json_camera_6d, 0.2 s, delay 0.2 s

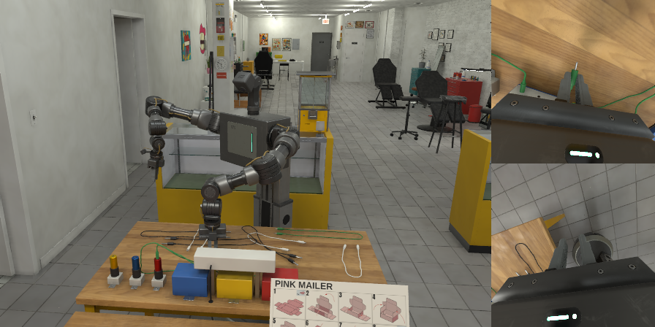R -500 81 2237, -14 94 32, 19 -29 94, 23. L -138 371 1720, -1 94 34, 100 -2 10, 11. Base. Camera 943, 0 -96 -30
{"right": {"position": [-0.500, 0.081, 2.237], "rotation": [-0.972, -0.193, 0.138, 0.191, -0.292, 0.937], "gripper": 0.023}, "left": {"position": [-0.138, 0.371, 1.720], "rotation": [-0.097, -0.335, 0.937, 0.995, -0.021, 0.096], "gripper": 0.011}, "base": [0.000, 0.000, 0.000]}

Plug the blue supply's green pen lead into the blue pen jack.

{"right": {"position": [-0.500, 0.081, 2.238], "rotation": [-0.972, -0.193, 0.138, 0.191, -0.292, 0.937], "gripper": 0.023}, "left": {"position": [-0.190, 0.327, 1.723], "rotation": [0.064, -0.087, 0.994, 0.998, 0.025, -0.062], "gripper": 0.000}, "base": [0.000, 0.000, 0.000]}
